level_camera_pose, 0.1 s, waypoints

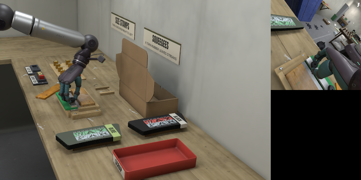R -238 568 1301, 0 100 -1, -65 0 -76, 21, tips 15 29 124, 24 66 126, 6 64 125, -10 43 56, -22 41 51. Base. Camera 631, 1 37 93, 100 -4 0
R441642575500600499435500424021t500500500i500500500m500500500r500500500l500500500 B500500500

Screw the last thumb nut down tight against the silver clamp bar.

R441642575500600500507499400028t500496500i501502500m500504500r501500500
